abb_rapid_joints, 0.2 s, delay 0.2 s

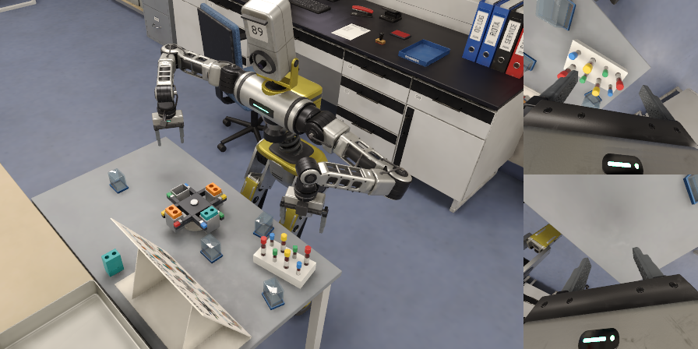R joints 102 82 -101 134 -88 89 -7, 303 -298 134, 0 0 -100, 86 -51 0, 75. L joints -6 81 21 128 -88 108 -116, 297 371 173, 0 0 -100, -47 88 0, 110. Torso joints 382. Base. Camera 1098 984 1202, -55 -54 -64, -71 70 2
T_ROB_R: MoveAbsJ [102.1,81.6,-101.2,134.2,-88.3,89.4,-6.9], vmax, fine, tool0;
T_ROB_R: g_MoveTo 75.4;
T_ROB_L: MoveAbsJ [-5.9,80.6,21.4,128.1,-87.8,107.7,-115.9], vmax, fine, tool0;
T_ROB_L: g_MoveTo 110.0;
Set_torso [382.1];
Set_base [0.0,0.0,0.0];

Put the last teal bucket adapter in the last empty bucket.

T_ROB_R: MoveAbsJ [102.1,81.8,-101.2,134.4,-88.4,89.4,-6.9], vmax, fine, tool0;
T_ROB_L: MoveAbsJ [-5.8,80.7,21.3,128.2,-87.8,107.7,-115.8], vmax, fine, tool0;
Set_base [9.2,0.2,12.8];
